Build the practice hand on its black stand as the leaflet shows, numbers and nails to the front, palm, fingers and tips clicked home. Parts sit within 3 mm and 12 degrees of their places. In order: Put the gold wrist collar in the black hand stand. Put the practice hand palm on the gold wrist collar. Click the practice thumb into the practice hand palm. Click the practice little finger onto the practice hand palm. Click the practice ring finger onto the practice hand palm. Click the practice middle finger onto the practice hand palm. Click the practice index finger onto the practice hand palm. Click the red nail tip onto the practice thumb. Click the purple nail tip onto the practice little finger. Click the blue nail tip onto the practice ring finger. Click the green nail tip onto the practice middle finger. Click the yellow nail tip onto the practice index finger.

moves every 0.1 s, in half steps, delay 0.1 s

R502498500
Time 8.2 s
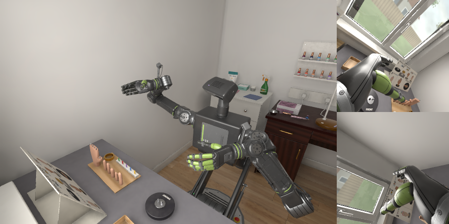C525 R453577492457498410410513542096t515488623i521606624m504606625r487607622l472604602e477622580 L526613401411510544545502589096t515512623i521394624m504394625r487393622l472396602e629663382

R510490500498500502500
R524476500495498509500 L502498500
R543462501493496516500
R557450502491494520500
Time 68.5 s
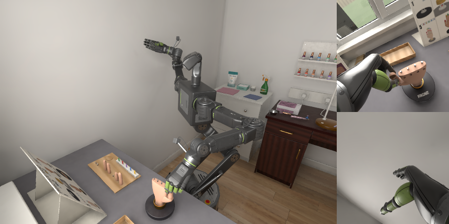C525 R470530615425472440441487580096t515488623i521606624m504606625r487607622l472604602e524584688 L502661398476597509561507579006t516469624i516440625m507455562r490457556l478458551e599611441

L498500500
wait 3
Lt501488497i502511497
Lt500497499i500503499
Lt500502500i500499500
Lt500504500i500497500
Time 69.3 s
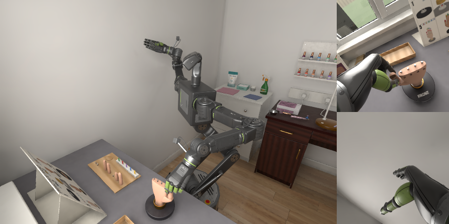C525 R470530615425472440441487580096t515488623i521606624m504606625r487607622l472604602e524585688 L502661398476597509561507579008t516470625i516439625m507455562r490457556l478458551e599611441

Lt500505500i500494500m500500501r500500501l500500501
Li499494500m500501505r500500503l500502504
Lt499501500m499501506r500501503l500501503
Lm499500506r500502507l501501504
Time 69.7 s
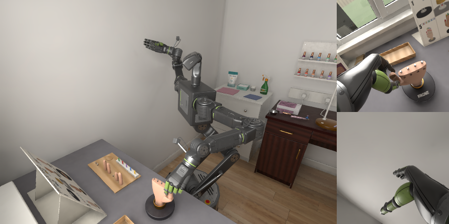C525 R470530615425472440441487580096t515488623i521606624m504606625r487607622l472604602e524585688 L502662398477597510561507579015t515475625i515433626m507456565r490457558l478459553e599611441

L498492500m499499504r500501504
L498474500m500499504r500500504l501502504
L495456505500502502500t500501500i500499500m500500502r500500502
L484444513501504506500m500500502l500501503
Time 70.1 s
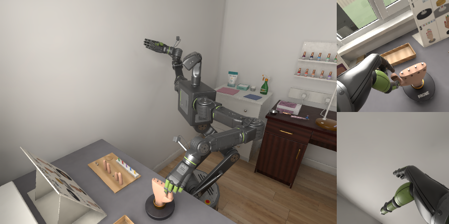C525 R470530615425472440441487580096t515488623i521606624m504606625r487607622l472604602e524585688 L502658398476597510561507579016t515474625i515432626m506455571r490459563l479461557e599611441

L468444524500504510500t500501500i500501500m500500502r500500502
L444468540499508518500i500501500r500500502
L424490554499512527500t500499500i500502500r500501501
L417502559501512528500m500501501r500501501
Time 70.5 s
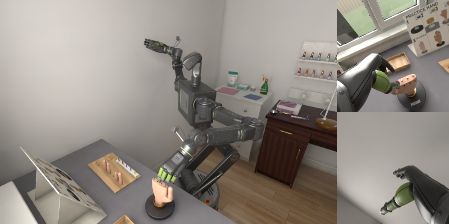C525 R470530615425472440441487580096t515488623i521606624m504606625r487607622l472604602e524585688 L491649406464593511564516575016t515475625i515432626m506455573r490459566l478461559e597612440

L417504559501512528500e475512484
L417510559500516524500t500499500m500501501e462514480
L415514559499518516500t500499500i500501500m500500501
L415520557499520506500
